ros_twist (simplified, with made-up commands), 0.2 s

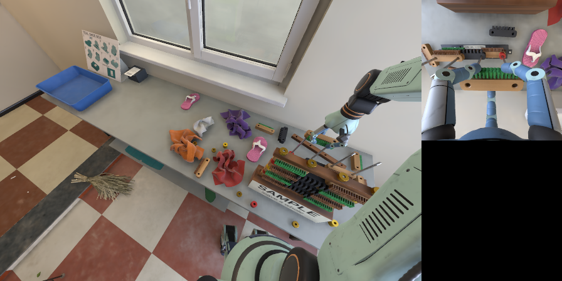R 432 -188 269, -6 0 -100, 77 64 -4, 49, tips 0 -31 146, 26 13 145, -33 18 147. Base. Camera 42 220 774, 54 8 -84, 14 -99 0

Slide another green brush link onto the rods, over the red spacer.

twist: {linear: {x: 0.008, y: -0.006, z: -0.016}, angular: {x: 0.00, y: 0.00, z: 0.00}}
gripper: {position: 0.035}
thumb: {thumb_x: 0.000, thumb_y: 0.000, thumb_z: 0.000}
index: {index_x: 0.000, index_y: 0.000, index_z: 0.000}
middle: {middle_x: 0.000, middle_y: 0.000, middle_z: 0.000}
cmd_vel: {linear: {x: 0.000, y: 0.000}, angular: {z: 0.00}}
